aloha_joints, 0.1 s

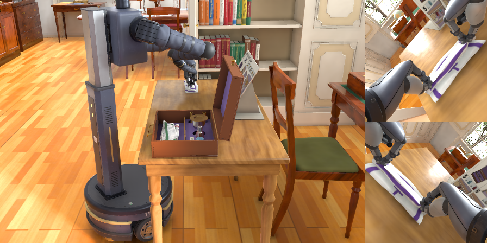R joints 69 12 -104 103 31 -93 115, 467 9 47, 1 0 -100, 96 -29 1, 0, tips 15 38 125, 24 49 125, 7 49 126, -10 43 56, -22 42 51. L joints 40 39 -50 90 64 -57 -17, 562 158 48, 0 0 -100, -63 78 0, 0, tips 16 -39 126, 23 -45 124, 8 -50 127, -10 -43 56, -22 -42 51. Torso joints 697. Base. Camera -794 -1852 742, 50 78 -39, 84 -55 -2
[0.698, 0.684, -0.878, 1.579, 1.110, -0.992, -0.297, 0.00, 0.016, -0.039, 0.126, 0.023, -0.045, 0.124, 0.008, -0.050, 0.127, -0.010, -0.043, 0.056, -0.022, -0.042, 0.051, 1.203, 0.215, -1.813, 1.794, 0.540, -1.627, 2.016, 0.00, 0.015, 0.038, 0.125, 0.024, 0.049, 0.125, 0.007, 0.049, 0.126, -0.010, 0.043, 0.056, -0.022, 0.042, 0.051, 0.697, 0.000, 0.000, 0.000]

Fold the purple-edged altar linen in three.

[0.690, 0.698, -0.875, 1.596, 1.113, -0.992, -0.294, 0.00, 0.016, -0.054, 0.121, 0.022, -0.043, 0.123, 0.006, -0.041, 0.122, -0.010, -0.043, 0.056, -0.021, -0.041, 0.051, 1.197, 0.206, -1.812, 1.799, 0.538, -1.640, 2.023, 0.00, 0.016, 0.053, 0.121, 0.022, 0.044, 0.124, 0.006, 0.041, 0.122, -0.010, 0.043, 0.056, -0.021, 0.041, 0.051, 0.697, 0.000, 0.000, 0.000]
